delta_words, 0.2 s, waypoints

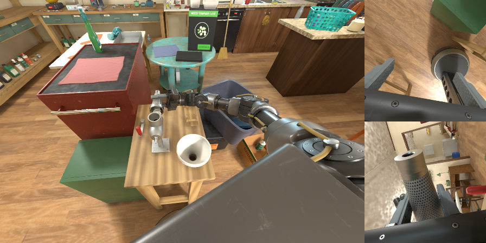R -143 444 510, -94 -17 -30, -17 98 -3, 43. L -566 254 -3, 0 100 0, 88 0 48, 110. Base. Head -28 50. Camera 607, 0 76 65, 100 0 0

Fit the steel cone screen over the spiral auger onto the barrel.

R right 4 near 35 tipaway 0 close 10 L right 0 tipaway 0
